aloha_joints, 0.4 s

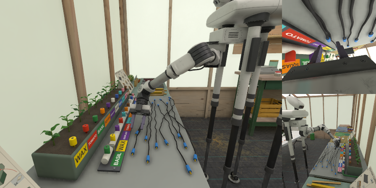R joints -65 99 123 103 -50 -81 50, 715 322 39, 15 69 -70, -98 21 0, 45. Torso joints 683. Base. Camera 630 975 413, 9 -96 -28, -100 -8 -2
[-1.128, 1.723, 2.155, 1.804, -0.877, -1.408, 0.871, 0.41, 0.683, 0.000, 0.000, 0.000]

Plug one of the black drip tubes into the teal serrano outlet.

[-1.129, 1.711, 2.158, 1.791, -0.878, -1.401, 0.874, 0.19, 0.683, 0.000, 0.000, 0.000]
